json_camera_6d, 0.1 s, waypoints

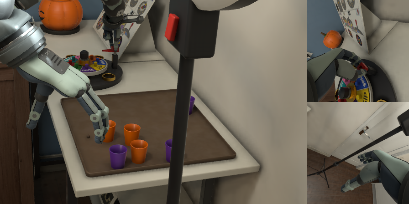R -122 34 708, -6 90 44, 99 10 -6, 81, tips 13 -10 103, 18 89 104, 3 90 105, -11 90 102. L -134 -191 1754, 0 89 46, 24 44 -86, 13, tips 13 -26 104, 20 -52 105, 5 -50 104, -9 -36 47. Base. Camera 707, 6 -90 -44
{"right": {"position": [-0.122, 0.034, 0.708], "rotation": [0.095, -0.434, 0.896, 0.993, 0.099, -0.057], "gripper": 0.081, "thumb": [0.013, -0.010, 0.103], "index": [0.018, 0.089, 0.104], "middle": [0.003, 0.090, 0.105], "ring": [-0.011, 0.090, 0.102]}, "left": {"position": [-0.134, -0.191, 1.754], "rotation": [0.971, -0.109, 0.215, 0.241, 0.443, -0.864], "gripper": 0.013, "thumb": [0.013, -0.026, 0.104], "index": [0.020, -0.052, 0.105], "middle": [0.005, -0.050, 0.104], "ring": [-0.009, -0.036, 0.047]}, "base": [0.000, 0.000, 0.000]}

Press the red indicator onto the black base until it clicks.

{"right": {"position": [-0.121, 0.034, 0.708], "rotation": [0.095, -0.435, 0.895, 0.993, 0.099, -0.057], "gripper": 0.081, "thumb": [0.013, -0.010, 0.103], "index": [0.018, 0.089, 0.104], "middle": [0.003, 0.090, 0.105], "ring": [-0.011, 0.090, 0.102]}, "left": {"position": [-0.135, -0.181, 1.760], "rotation": [0.969, -0.110, 0.222, 0.248, 0.440, -0.863], "gripper": 0.000, "thumb": [0.016, -0.052, 0.092], "index": [0.017, -0.038, 0.100], "middle": [0.004, -0.040, 0.098], "ring": [-0.008, -0.034, 0.048]}, "base": [0.000, 0.000, 0.000]}
